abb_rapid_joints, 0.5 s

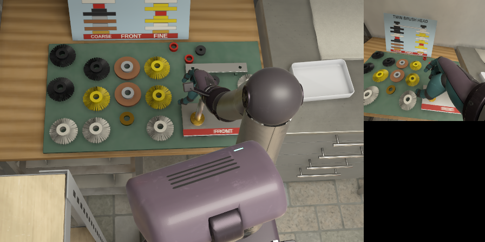R joints 4 18 1 140 -32 -26 59, 441 65 235, 14 47 -87, 96 -29 0, 38, tips 15 10 124, 15 83 125, 6 44 74, -10 40 66, -22 40 59. Torso joints 846. Base. Camera -134 249 1411, 37 -13 -92, -15 -99 8
MoveAbsJ [4.4,18.3,1.3,140.0,-32.3,-26.2,58.9], vmax, fine, tool0;
g_MoveTo 37.7;
Set_thumb [15.1,10.4,124.4];
Set_index [14.6,82.6,125.1];
Set_middle [6.3,43.7,74.2];
Set_ring [-9.9,40.2,66.0];
Set_little [-21.8,39.5,59.2];
Set_torso [845.8];
Set_base [0.0,0.0,0.0];

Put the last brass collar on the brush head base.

MoveAbsJ [-4.0,44.4,3.0,127.3,-36.9,-38.4,48.7], vmax, fine, tool0;
g_MoveTo 37.9;
Set_thumb [15.1,10.3,124.4];
Set_index [14.6,82.8,125.1];
Set_middle [6.3,43.7,74.3];
Set_ring [-9.9,40.2,65.8];
Set_little [-21.7,39.6,59.3];
Set_base [0.0,-0.1,0.0];
